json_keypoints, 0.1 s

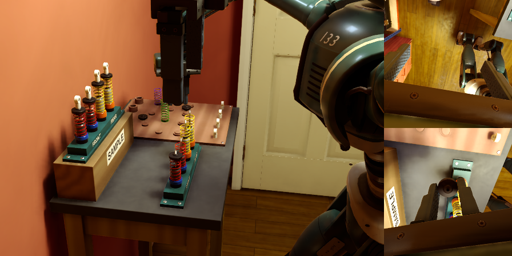R 447 -172 136, 0 -2 -100, -93 -38 1, 29. L 316 365 388, 0 0 -100, 0 -100 0, 110. Base. Camera 218 835 547, 17 -89 -43, -98 -19 1
{"right": {"points": [447.1, -170.0, 256.4, 469.5, -162.8, 136.2, 424.3, -181.2, 136.6]}, "left": {"points": [316.2, 365.4, 508.2, 316.3, 300.5, 388.2, 316.1, 430.5, 388.3]}, "base": [0.0, 0.0, 0.000]}

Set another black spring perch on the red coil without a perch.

{"right": {"points": [434.3, -123.9, 278.4, 454.7, -116.3, 158.4, 414.1, -132.8, 158.4]}, "left": {"points": [316.1, 365.5, 508.2, 316.3, 300.6, 388.2, 316.1, 430.6, 388.2]}, "base": [-0.2, 0.0, 0.000]}
